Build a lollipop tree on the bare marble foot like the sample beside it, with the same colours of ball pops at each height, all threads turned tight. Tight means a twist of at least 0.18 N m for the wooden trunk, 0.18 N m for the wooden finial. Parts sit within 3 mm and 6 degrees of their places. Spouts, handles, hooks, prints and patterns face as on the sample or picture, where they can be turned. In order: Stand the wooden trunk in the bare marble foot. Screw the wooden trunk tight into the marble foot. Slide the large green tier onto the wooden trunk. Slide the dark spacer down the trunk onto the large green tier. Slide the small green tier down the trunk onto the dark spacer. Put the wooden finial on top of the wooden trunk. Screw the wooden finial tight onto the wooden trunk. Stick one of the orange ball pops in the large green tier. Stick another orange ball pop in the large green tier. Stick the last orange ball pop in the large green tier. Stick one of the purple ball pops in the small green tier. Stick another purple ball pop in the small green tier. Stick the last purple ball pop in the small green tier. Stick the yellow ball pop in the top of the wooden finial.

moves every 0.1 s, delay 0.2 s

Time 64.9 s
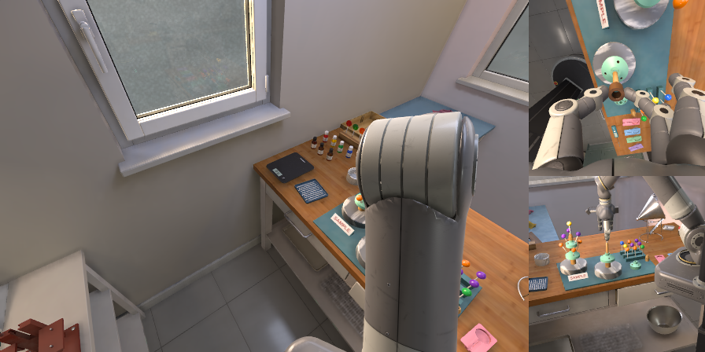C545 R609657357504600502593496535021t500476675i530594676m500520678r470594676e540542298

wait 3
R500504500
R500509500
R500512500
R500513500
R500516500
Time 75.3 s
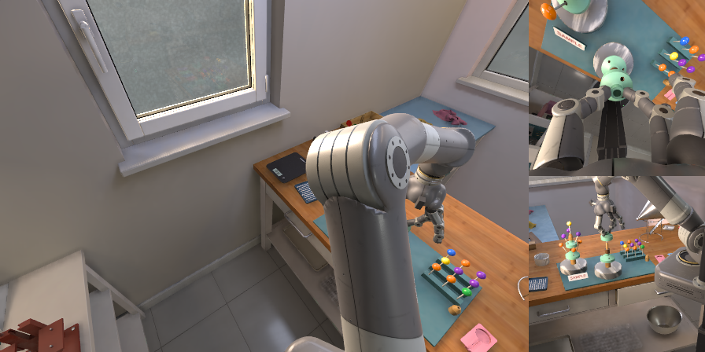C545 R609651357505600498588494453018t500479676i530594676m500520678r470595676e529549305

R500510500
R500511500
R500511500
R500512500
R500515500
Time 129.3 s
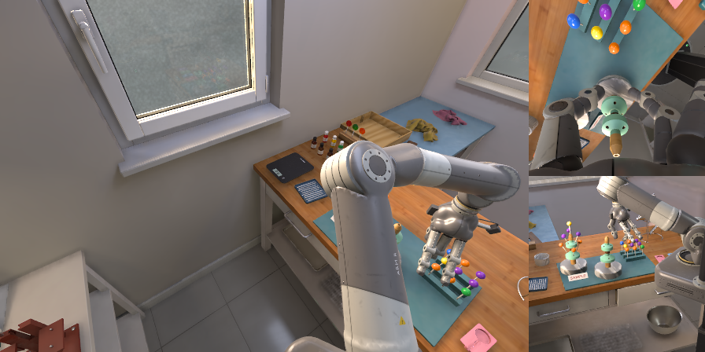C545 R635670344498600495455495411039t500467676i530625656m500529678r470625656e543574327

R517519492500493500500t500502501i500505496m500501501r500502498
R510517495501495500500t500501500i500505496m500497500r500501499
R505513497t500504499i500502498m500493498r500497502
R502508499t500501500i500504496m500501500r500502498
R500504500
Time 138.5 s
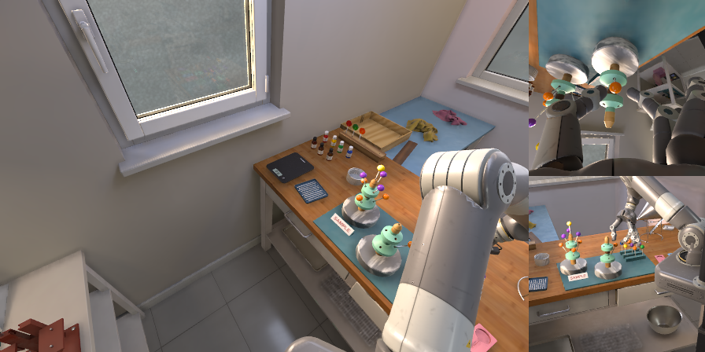C545 R631671345447582523465504406033t500471676i530619662m500528678r470619662e582567316

R531511478492491485500
R530512478491490485500i500501498
R528513480493492489500i500504497
R523513484495495493500
R517514488497497495500i500504496
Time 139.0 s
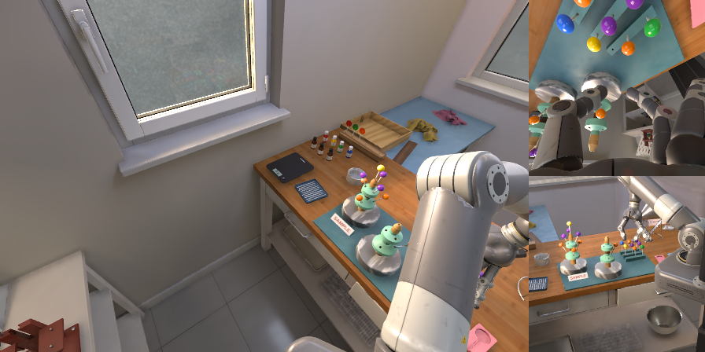C545 R647676333465593506480499402032t500471676i530621660m500527678r470625657e582571318

R509514493i500501499
R503511496
R501508499500500499500e499507504
hold
R500501500
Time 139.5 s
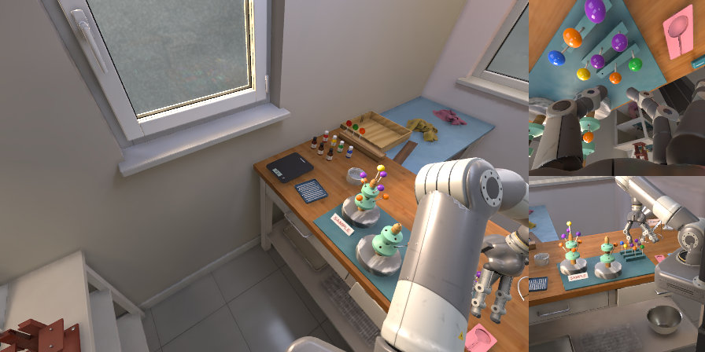C545 R655683327471596500485495401032t500472676i530625657m500527678r470625657e585576320

hold
hold
hold
hold
R499505500
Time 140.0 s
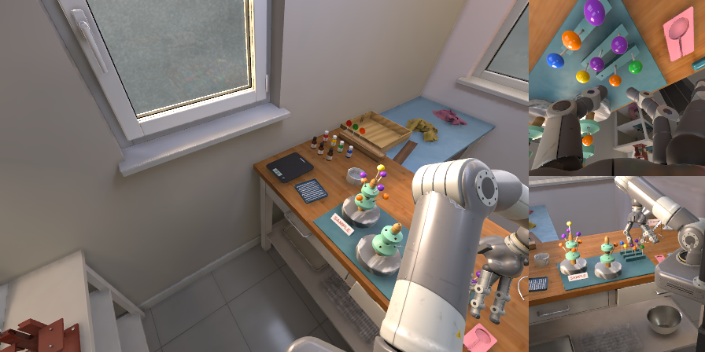C545 R655684327472596500485495401032t500472676i530625657m500527678r470625657e584577321

R499510500
R499515500
R500517500t500504500m500496500
R500514500t500505500m500495500
R500509500t500505500m500495500
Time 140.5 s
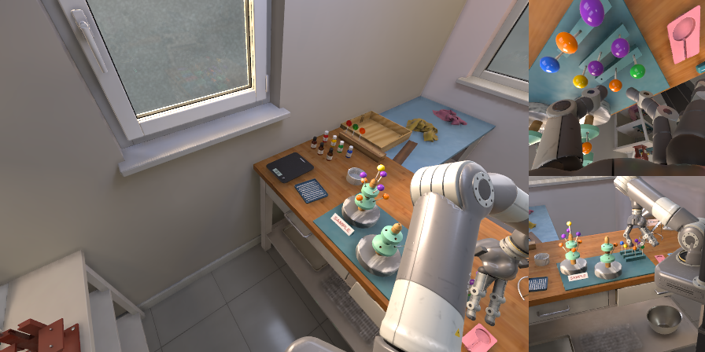C545 R655689327472596500485495401032t500472676i530625657m500527678r470625657e585580322

R500504500t500505500m500495500
Rt500505500m500495500
Rt500502500m500497499
Rt500506498i500495504m500489496r500497502
Rt500511495i500493506m500481492r500493506
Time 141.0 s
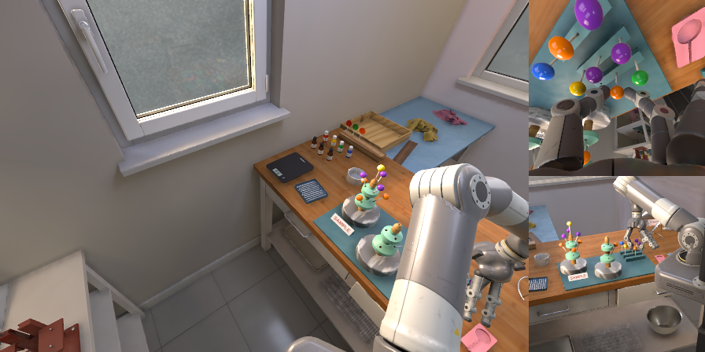C545 R655693327472596500485495401021t500477676i530625657m500522679r470625657e586582323

Rt500513495i500493506m500479492r500493506
R500496500t500513495i500492506m500479492r500492506
R500490500i500492506r500492506
R500483500i500492506r500492506
R500479500i500492505r500492505
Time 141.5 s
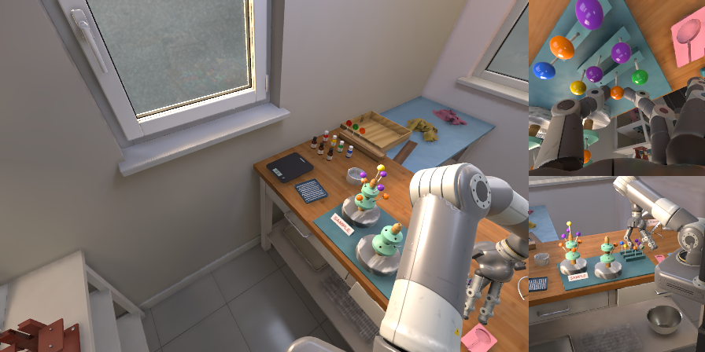C545 R655692327472596500485495401018t500478675i530616664m500520678r470616664e586582322

R500481500i500492505r500492505
R500487500i500492505r500493504
Ri500492505r500492504
R500499500
Ri500496502r500494503
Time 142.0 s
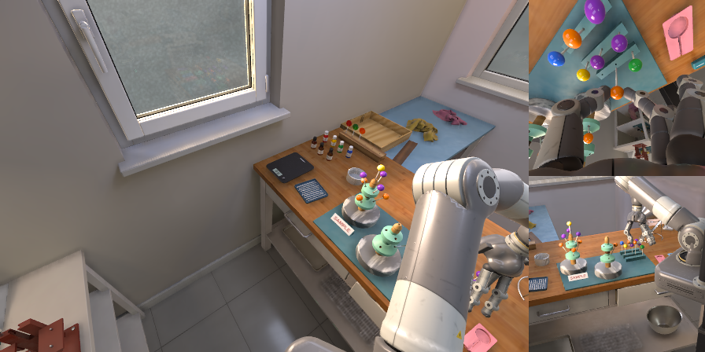C545 R655683327472596500485496401018t500478675i530604672m500520678r470605672e584576320

Rr500494503
R499499500
R495498501500498500500i500499500
R489496502500497499500
R479493503502494497500i500498501
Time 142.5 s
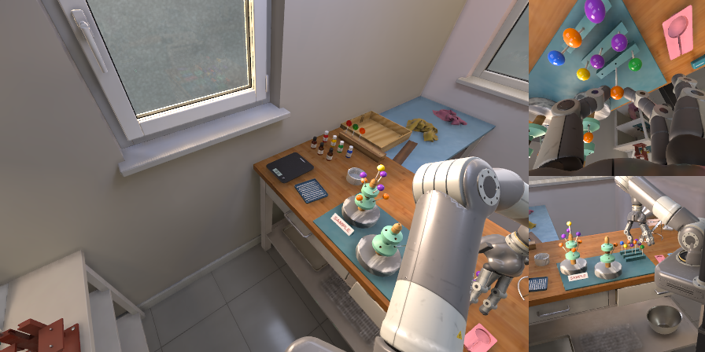C545 R654683327472596500485495401018t500478675i530599675m500520678r470596676e584576320

R468490504503491496500i500497501
R458486505503487494500
R453484507503484493500e444469492
R451483508503482492500e442470487
R452483509503480491500e444468479
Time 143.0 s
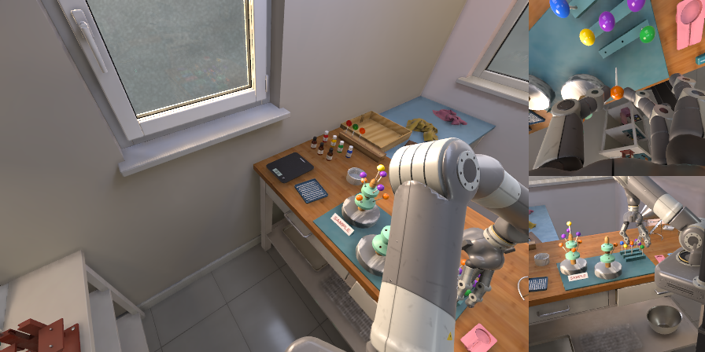C545 R638678330480598500503501400018t500478675i530595676m500520678r470595676e568566319

R452484509502477490500e452462465
R453484509502475489500e463457451
R453484511501476487500e470460445
R454486514499477486500e475468447
R457489516498479485500e478479458
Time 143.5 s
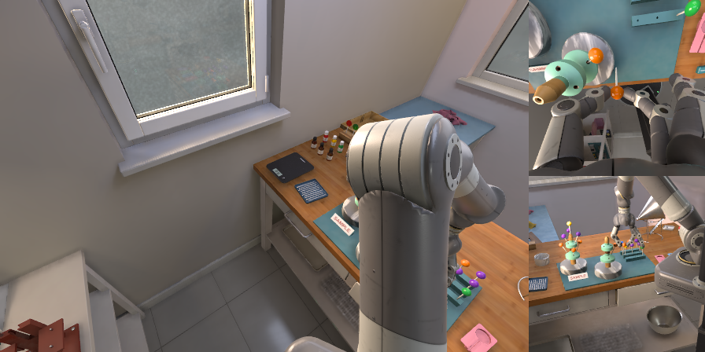C545 R612669335500600501545501411018t500478675i530595676m500520678r470595676e540545303

R463493516498483485500e476488470
R470496515499487486500e474497484
R477499513499491489500e471505494
R487503510499495492500e476509503
R497508508499497495500e486509510
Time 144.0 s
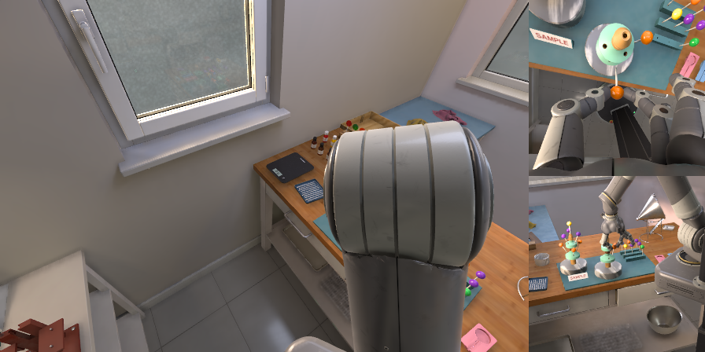C545 R592664343527596503570483430018t500478675i530595676m500520678r470595676e526535282

R502510505e495507512
R504508503e501505509
R503504502e502502505
R501502500e501500502
Re501500500
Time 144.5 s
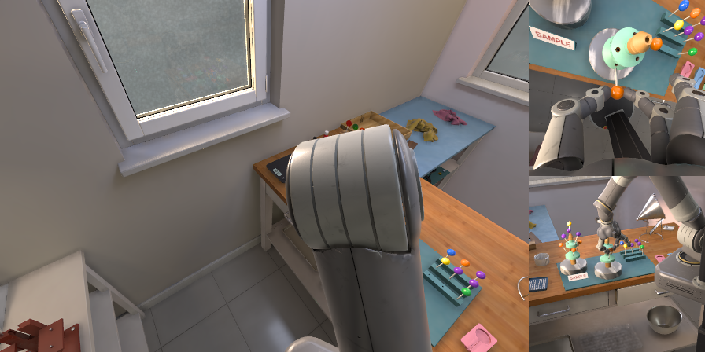C545 R591668347533594503571478433018t500478675i530595676m500520678r470595676e519539286

hold
hold
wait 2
R502502501
R504504502500500499500
R504506502
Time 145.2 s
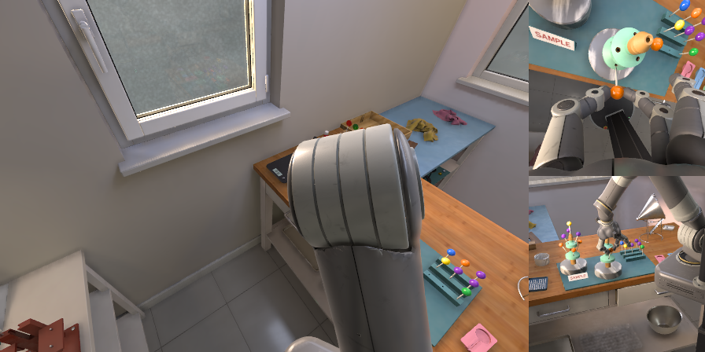C545 R591668347533594503571478433018t500478675i530595676m500520678r470595676e520539286

R504506502
R504505502
R503504501
hold
hold
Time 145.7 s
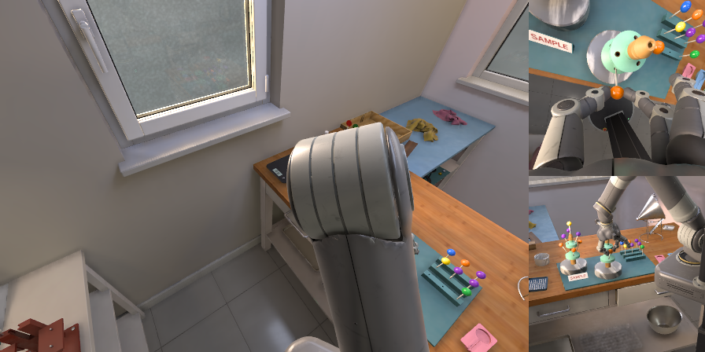C545 R593671348533594503571477433018t500478675i530595676m500520678r470595676e520541290

hold
R502503501t500510497m500483494r500499500
R503506503t500508497m500486495
R504507503t500507498m500488496
R504506502501500499500t500506498m500490497
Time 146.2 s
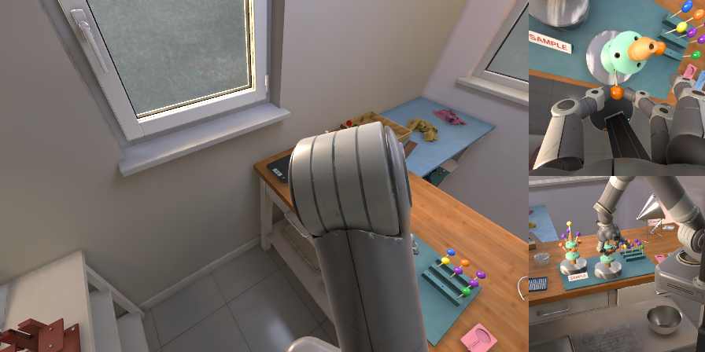C545 R594672348533594503571477433018t500478676i530595676m500520678r470594676e521541291

R499505499503500495500t500505498m500491497
R494504496505500492500m500492497r500501499
R495504497504500494500t500504499i500502499r500503499
Ri500504498m500493498r500504498
Ri500505498r500505498
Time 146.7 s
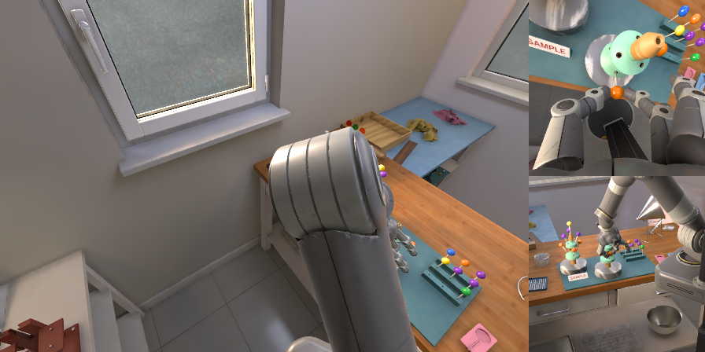C545 R594675348540591508569475432019t500478676i530595676m500521678r470594676e516544292

Ri500505498r500505498
Rt500503499i500503499m500495498r500503499
R500500500t500501500i500498500m500498500r500499500
Rt500499500i500496501m500501500r500496501
Rt500498500i500497501m500502500r500497501
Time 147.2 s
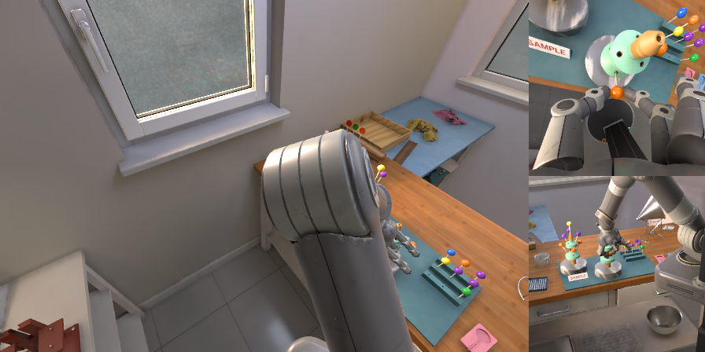C545 R594675348541591508569475432020t500478676i530601674m500521678r470601674e514544292

R500499500t500496500m500503500
R498495499499500502500t500495500m500504500
R496490497498500504500t500495500i500512494m500505500r500512494
R496485495496499505500t500496500i500520488r500519489
R498482494495497505500t500498500i500519488m500501500r500519488
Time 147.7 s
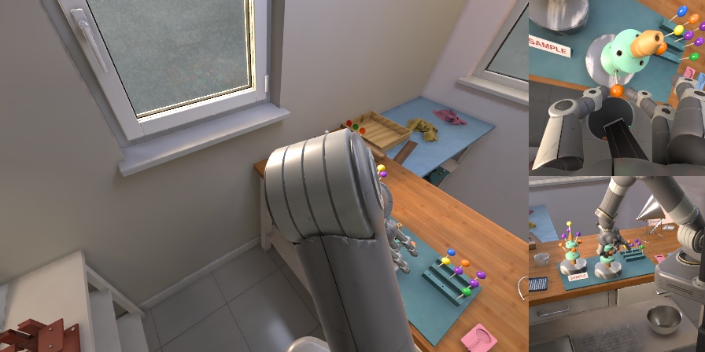C545 R593674347539592507569476432028t500474676i530598675m500525679r470598675e515543291

R507481495494491503500i500515489r500515489
R519480496492485501500i500510492r500510492
R533480496490477499500r500507494
R543482495488470499500i500504497
R548489495487468499500r500502498
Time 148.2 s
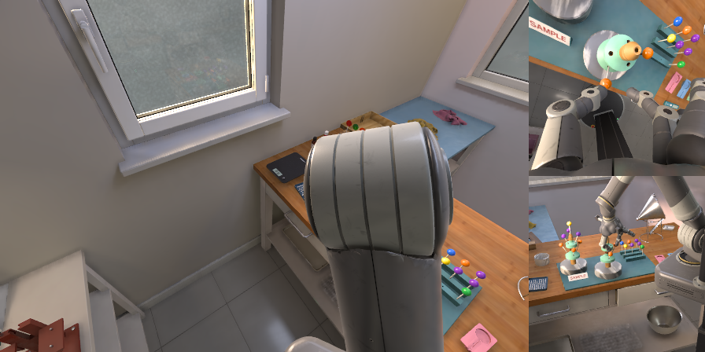C545 R598663345534594503582472449033t500471676i530622659m500527678r470621660e523537285

R548496496487468499500i500501499
R545503499488470499500
R542508499490471499500r500501500
R542512498490471499500
R543516498489471499500
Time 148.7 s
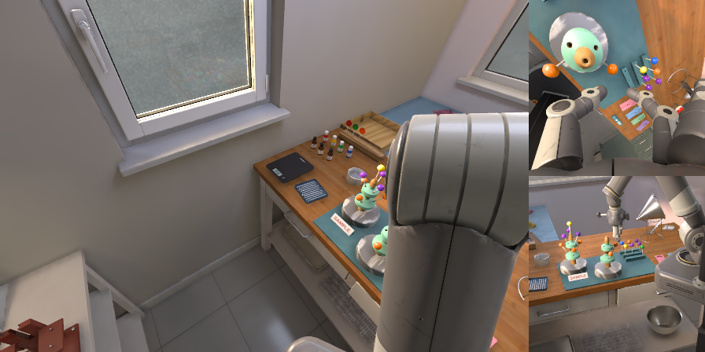C545 R623661343534594500593466511033t500471676i530624657m500527678r470624657e542535287

R544518499489471499500
R546519500489469499500
R548519499488467499500
R548519498488467500500
R547519498488467500500
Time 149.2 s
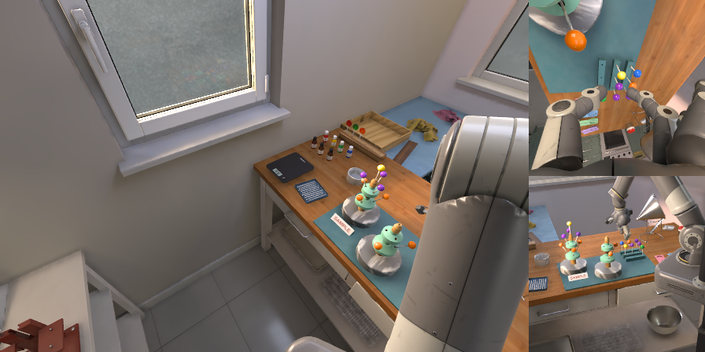C545 R648670342535594500569475568033t500471676i530625657m500527678r470625657e561541296

R542517498489470499500
R535514499491475499500
R525513500494482499500
R516513499496488499500
R508512499498494500500
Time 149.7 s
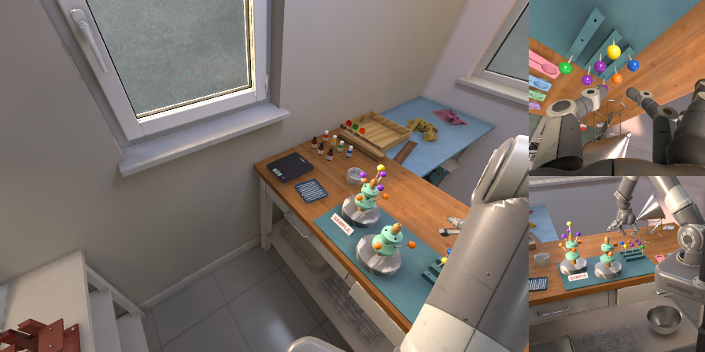C545 R671680341535594499522493597033t500471676i530625657m500527678r470625657e583550299

R503509500
R500505501
R500501500500500499500
hold
hold
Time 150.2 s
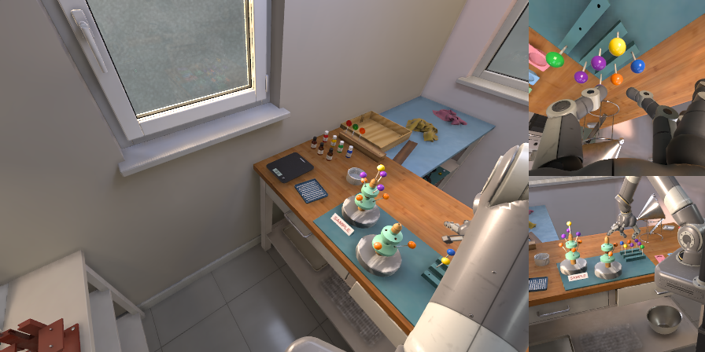C545 R674685341535594499514496599033t500471676i530625657m500527678r470625657e588554300

hold
R500505501
R500510501
R501515501
R501518501t500504500m500495500
R500515500t500505500m500494500
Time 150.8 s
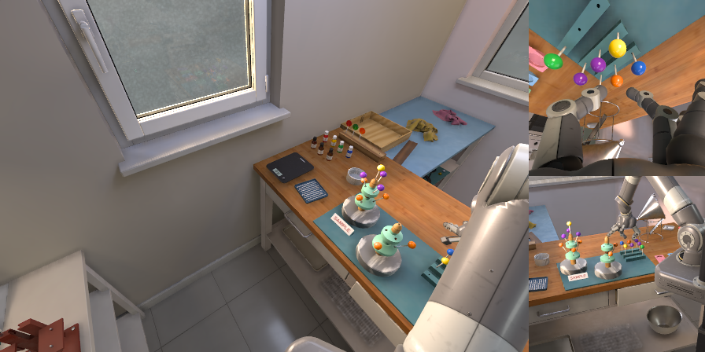C545 R674687341536593499515496599033t500471676i530625657m500527678r470625657e589556301

R500509500t500505500m500494500
Rt500505500m500494500
Rt500505500m500494500
R500500500t500502499m500496498
Rt500506497i500495504m500488495r500497502
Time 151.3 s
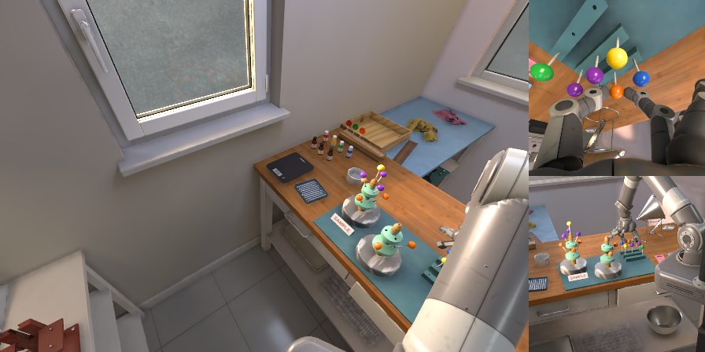C545 R674693342536593499514496599022t500476676i530625657m500521679r470625657e590559304

Rt500511496i500493506m500481492r500493506
R500499500t500513495i500493506m500480491r500490508
R500495500t500513495i500492506m500480492r500492506
R500490500i500492506r500494504
R500484500i500492506r500497502
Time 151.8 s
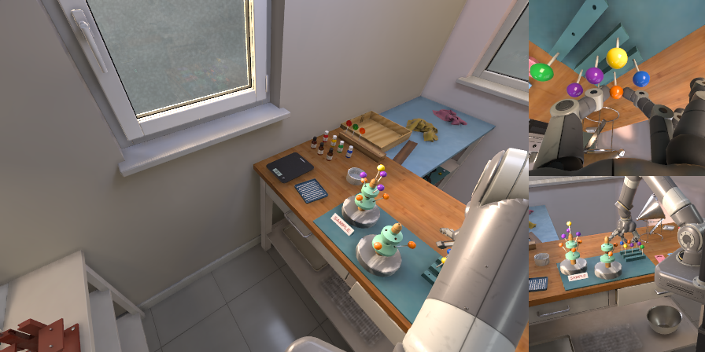C545 R674693342536593499514496599019t500477675i530619662m500519678r470616664e590559304

R500479500i500492505
R500481500i500492505
R500488500i500492505r500503498
R500495500i500492505
R500498500i500492504
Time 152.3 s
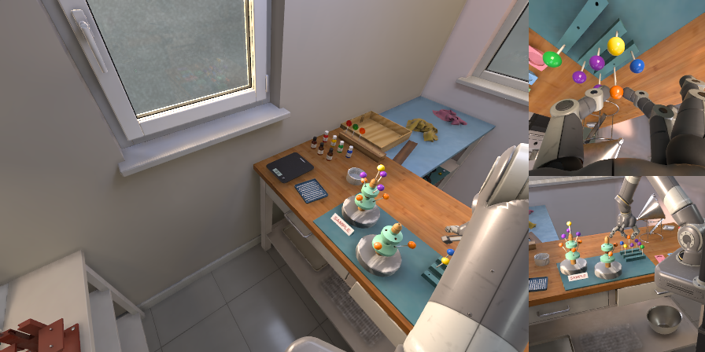C545 R674684342536593499514495599018t500477675i530607670m500519678r470605672e588555300

hold
hold
R498496502498497502500i500497501r500502498
R494489504496493503500
R489479508493487505500
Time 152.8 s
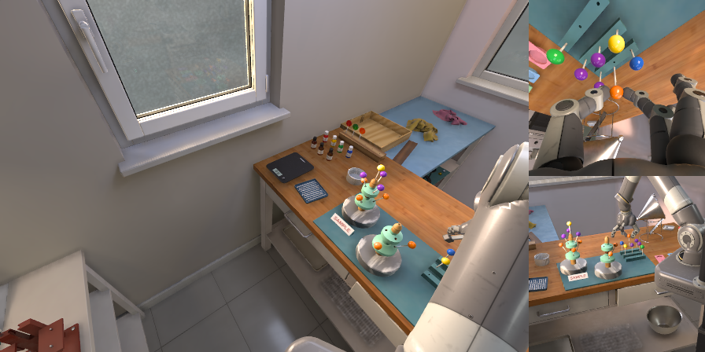C545 R674683342536593499514496599018t500477675i530597675m500519678r470606672e588554300

R483471513490481507500
R479464519488476508500
R475460523487473509500
R474458526488471509500
R474459528489471508500
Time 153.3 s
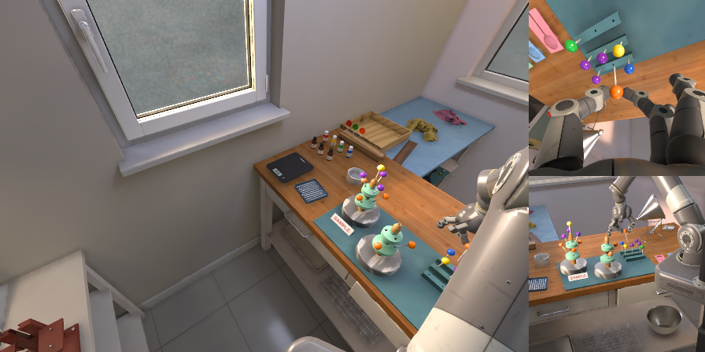C545 R667670347527596494485511598018t500477675i530595676m500519678r470602674e587550296

R474461531491471507500
R474464533493472506500
R473465535494472504500
R472468536494473503500
R470475535495474503500
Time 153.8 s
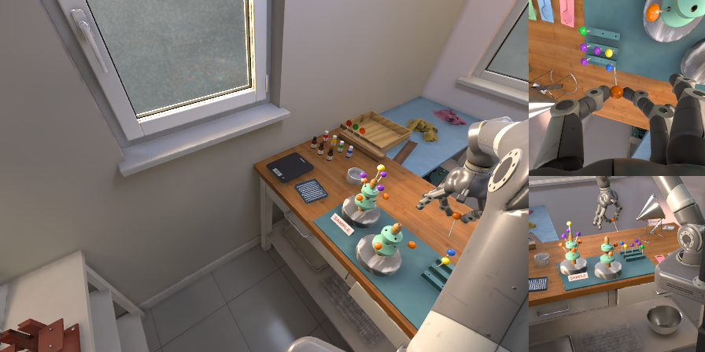C545 R652648363519597488434521572018t500477675i530595676m500519678r470602674e584549296

R468484532495476504500
R467494525495480505500
R467505519495484506500
R465519511494488507500
R464529505494492508500
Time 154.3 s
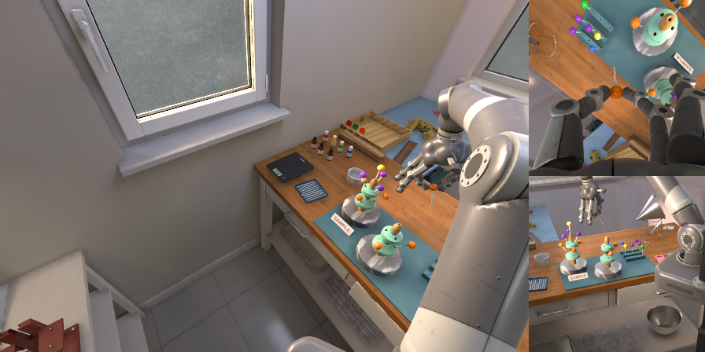C545 R635637381518598487407521531018t500477675i530595676m500519678r470602674e580552302

R466537499495496508500
R469540495495499508500
R473537494496500507500
R478532494497501506500
R484526492498501505500
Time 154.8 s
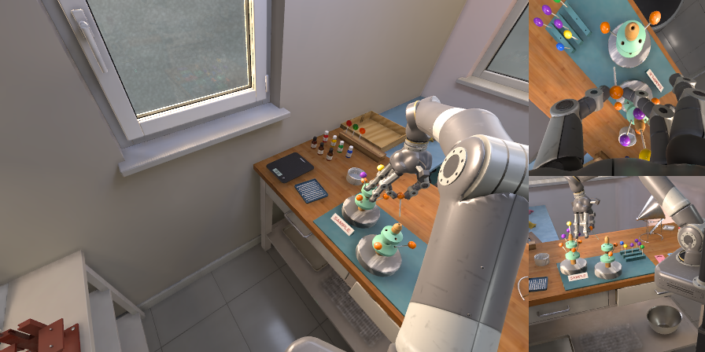C545 R616653383506598479402509516018t500477675i530595676m500519678r470602674e579557309

R491521491498500503500
R497515492
R500509495
R500504497
hold
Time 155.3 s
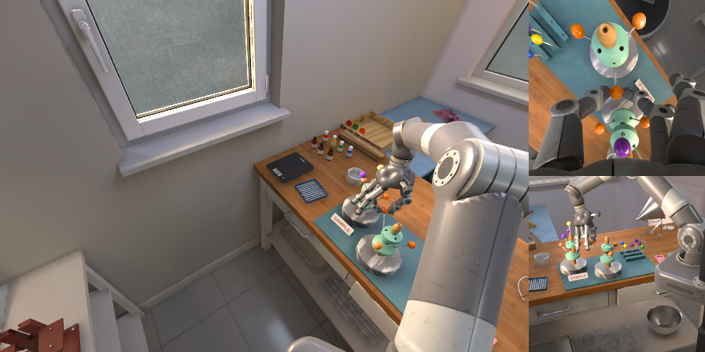C545 R608667379499597474401503516018t500477675i530595676m500519678r470602674e580560311

hold
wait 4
R500502498
R500504495501501500500
R500506494
R500506495
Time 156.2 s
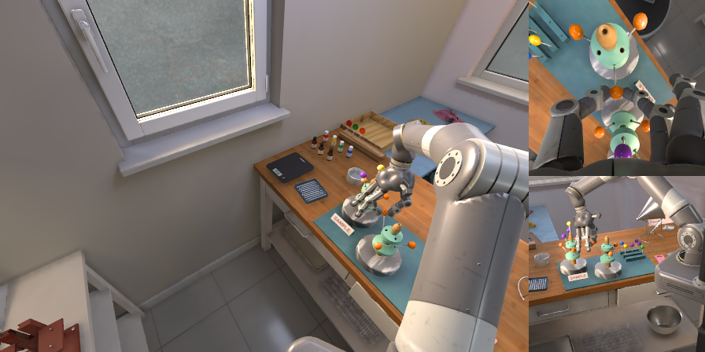C545 R608668378499597474401503516018t500477675i530595676m500519678r470602674e581560310

R500505496
R501504497
hold
hold
hold
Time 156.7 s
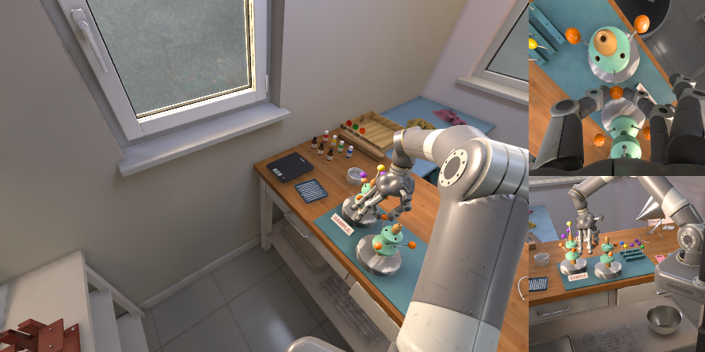C545 R608671375498597475401503517018t500477675i530595676m500519678r470602674e581559309

hold
R500503498t500512496m500483493
R500506496t500509497i500499501m500486495
R500507495t500508498m500489496
R500506496499500500500t500507498m500490497
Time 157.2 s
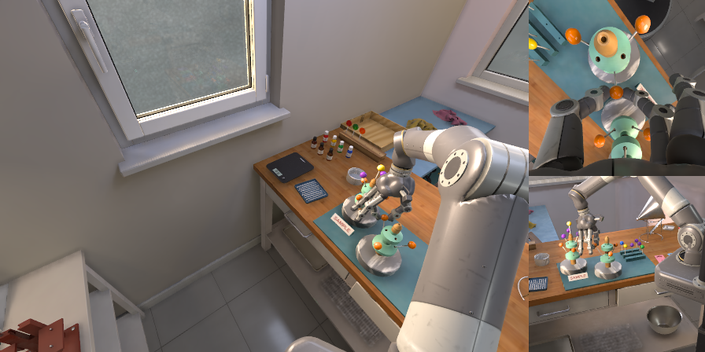C545 R608672375498597475401503517018t500477675i530595676m500519678r470602674e581559309

R500505502494500500500t500506498m500492497
R500505507490500499500m500492498
R499504506493500499500t500505499i500502499m500493498r500507495
R499501502497500500500i500503498r500508495
Rt500504499i500505497m500493498r500509494
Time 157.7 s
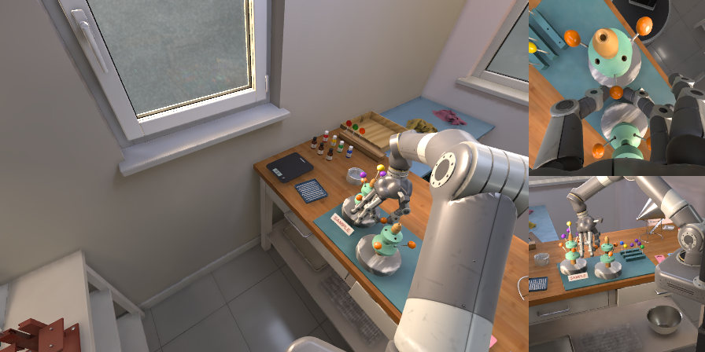C545 R609675375499595468402505517019t500477676i530594677m500519678r470602674e581564314

Ri500505497
Ri500505498m500494498r500507495
Ri500504498
Rt500502499i500501500m500497499r500503498
R500500500500499500500t500499500i500497501m500499500r500499501
